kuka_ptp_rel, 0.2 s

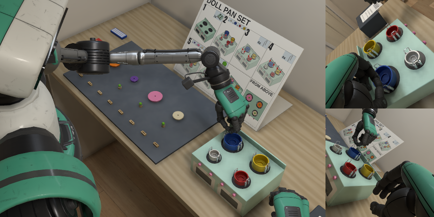R joints 23 22 -1 83 84 -74 -70, 538 -172 136, 21 46 -86, 36 79 50, 12, tips 15 33 124, 21 60 125, 4 61 125, -12 61 122, -28 63 109. L joints 48 30 -42 77 74 -70 -46, 552 117 115, 0 0 -100, -33 94 -1, 0, tips 18 -41 106, 19 -52 108, 6 -43 69, -10 -41 61, -21 -40 55. Torso joints 292. Base. Camera 99 -584 1029, 24 66 -71, 94 -34 0

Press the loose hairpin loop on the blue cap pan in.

L: PTP_REL {A1 -0.26, A2 -0.21, A3 -0.09, A4 -0.49, A5 -0.10, A6 0.41, A7 -0.44}
